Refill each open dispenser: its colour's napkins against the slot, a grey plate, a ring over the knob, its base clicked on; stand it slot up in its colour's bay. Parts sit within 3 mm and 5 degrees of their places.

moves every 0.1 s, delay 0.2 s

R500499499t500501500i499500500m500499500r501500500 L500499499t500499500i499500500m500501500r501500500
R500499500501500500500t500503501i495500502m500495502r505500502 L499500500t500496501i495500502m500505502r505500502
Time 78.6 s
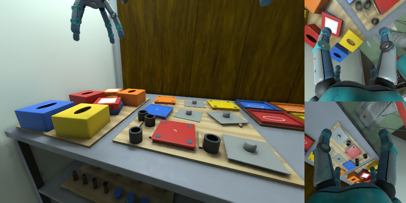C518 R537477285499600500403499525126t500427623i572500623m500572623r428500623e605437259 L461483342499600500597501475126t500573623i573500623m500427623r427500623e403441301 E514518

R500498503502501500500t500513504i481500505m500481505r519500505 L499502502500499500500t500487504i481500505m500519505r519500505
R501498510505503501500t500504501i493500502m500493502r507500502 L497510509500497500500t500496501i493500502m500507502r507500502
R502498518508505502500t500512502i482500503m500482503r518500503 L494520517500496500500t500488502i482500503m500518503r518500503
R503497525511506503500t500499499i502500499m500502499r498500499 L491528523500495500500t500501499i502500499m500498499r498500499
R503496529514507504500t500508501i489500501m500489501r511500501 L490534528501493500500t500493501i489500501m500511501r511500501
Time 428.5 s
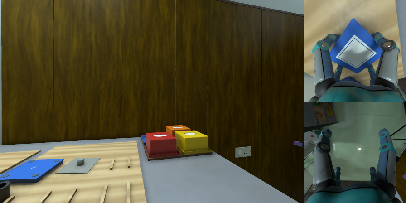C500 R663531325500600499584500446126t500428623i573500623m500573623r427500623e635466259 L350555324500600500591500542103t500560624i555500624m500443623r444500624e360484254 E500500

R482475499500499506500t500504501i495500501m500495501r505500501 L507476499500498498500
R471468498501498509500t500500499i501500499m500501499r499500499 L515465499500497496500
R461470497501496512500t500503501i495500501m500495501r505500501 L526462498500495492500
R455476497501496514500t500498499i503500499m500503499r497500499 L537466497499493488500
R452480498500496515500i502500499m500502499 L543471498499491486500
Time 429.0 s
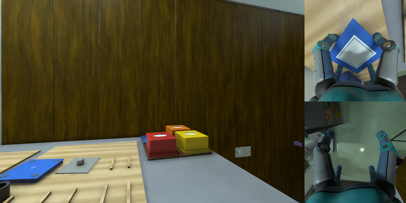C500 R655522325492600500585507448121t500432624i567500625m500567624r433500624e636462256 L353546324503600500589497545102t500559624i555500624m500444623r444500624e359480253 E500500

R452481498500496515500 L545474499498491486500
R451481498502496516500 L546475498498491485500
R451481497502496516500 L546475497497491485500
R452481497502496515500e500495496 L546475497497491485500
R452481498502496515500e499495497 L546476498496491485500e501495501
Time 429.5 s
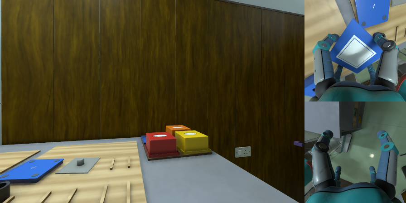C500 R629510324465594500584531455125t500431623i569500624m500569623r431500624e637459252 L377530323527596500578478559102t500559624i555500624m500444623r444500624e359476251 E500500

R451481498502497515500e500497497 L546476498496491485500
R452482497502497515500 L546475498495492485500
R452482497503496516500 L546475498495492485500
R452482498503496516500 L546476499495492485500
R451482498503497515500 L546476498494493485500
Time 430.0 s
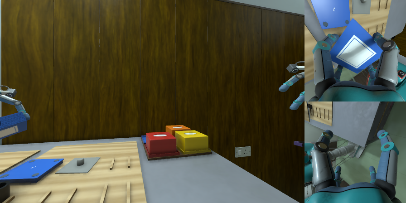C500 R601500323440580500574555462126t500430623i569500623m500569623r430500624e637457250 L403517322553585500558464573102t500559624i555500624m500444623r444500624e359474252 E500500

R451481497504498515500 L546476497493493485500
R451481497504498515500 L546476497493493485500
R452482497504498515500e496499508 L546475498493494485500
R452482497504497515500e495499509 L546476499493494485500
R452482498504498515500e495501511 L545476498493495485500
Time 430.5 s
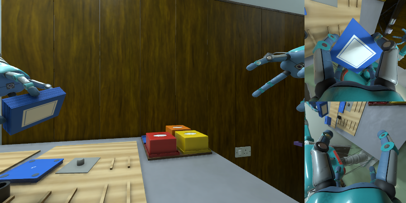C500 R574490322420560500557576470126t500430623i569500623m500570623r430500624e637458251 L429504322574567500536460584101t500559624i555500624m500444623r444500624e361475255 E500500

R451482498504498515500 L546476497492495485500
R451482497504499515500 L546476498492495486500
R451482497504499516500 L547476498491496486500
R452482497504499515500 L546476498491497485500e513505519
R451482497505499515500 L546477498491497485500e513504520
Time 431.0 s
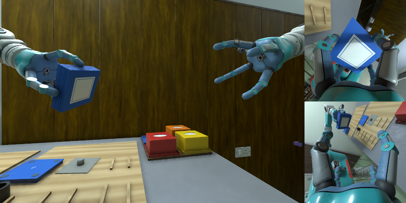C500 R546480321406535500534591478126t500430623i569500623m500570623r430500624e634459258 L455491321590544501516466593100t500558625i554500624m500445623r444500624e365477263 E500500

R452483497505499515500e486512524 L546477498491497485500
R456484498504500514500 L546476498491497485500
R461485498504500512500 L546476497491498486500
R475491498502500507500 L542479497492499487500
R487494498501500504500 L537481498493499488500
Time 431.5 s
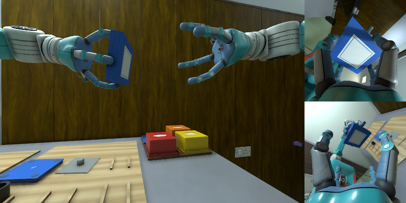C500 R520471320400508500507599487126t500430623i569500623m500570623r430500624e627465270 L481478321598518500503481598099t500558625i554500624m500445624r445500624e374480275 E500500

L524487498495500492500
L512493498498500496500
R499499499 L504496499
Lr515501500
L500499499500500500500t500494500m500517500r515501500
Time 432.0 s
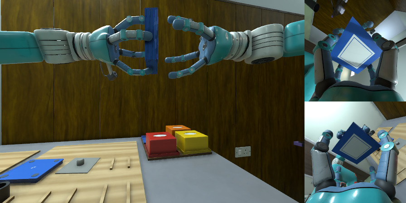C500 R512468319400500500500599489126t500430623i569500623m500570623r430500624e624469275 L498470320600500500500492600099t500558625i554500624m500445624r445500624e384484283 E500500

Lr515501500
Lr515501500
Lt500494501i486501500r515501501
Li486501499r515501500
Li486501499r515501500
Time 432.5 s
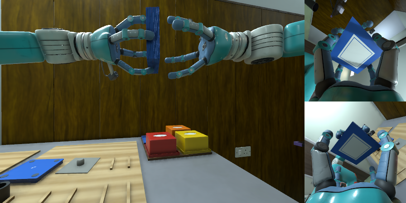C500 R512468320400500500500599489126t500430623i569500623m500570623r430500624e623469275 L498469320600500500500492600099t500558624i554500624m500446624r445500624e384484283 E500500

Li487501500r515501501
Li487501500r515501500
Li487501500r514501500
Li487501500r514501500
Li487501500r514501500
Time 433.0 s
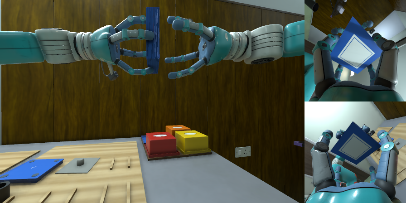C500 R512468320400500500500599489126t500430623i569500623m500570623r430500624e623469275 L498469320600500500500492600099t500558625i554500624m500446624r445500624e384484283 E500500

Li487501500r514501500
Li487501500r514501500
Li487501500r514501500
R499498499 Li487501500r514501500
R498498499 Li487501500r514501500
